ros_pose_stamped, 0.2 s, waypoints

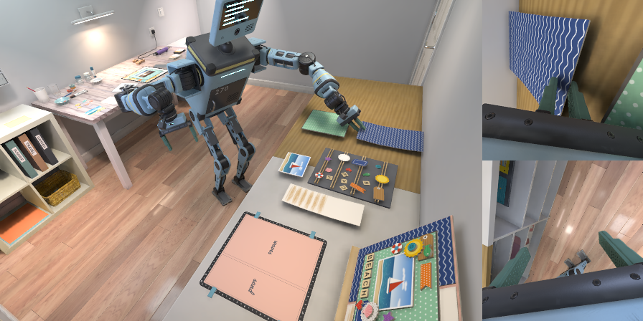R 463 -496 172, 22 13 -97, -47 -85 -22, 110. L 805 334 30, 70 31 -64, -59 -26 -77, 18. Base. Camera 1381 -837 819, -64 44 -63, 61 79 -7
right_pose: {position: {x: 0.4634, y: -0.4958, z: 0.1716}, orientation: {x: -0.958, y: 0.256, z: -0.091, w: 0.093}}
right_gripper: {position: 0.1100}
left_pose: {position: {x: 0.8054, y: 0.3336, z: 0.0305}, orientation: {x: -0.761, y: 0.493, z: -0.229, w: 0.354}}
left_gripper: {position: 0.0181}
base: {forward: 0.0000, left: 0.0000, turn_left: 0.000}

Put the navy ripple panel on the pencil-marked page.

left_pose: {position: {x: 0.8051, y: 0.3326, z: 0.0295}, orientation: {x: -0.761, y: 0.492, z: -0.229, w: 0.355}}
left_gripper: {position: 0.0101}
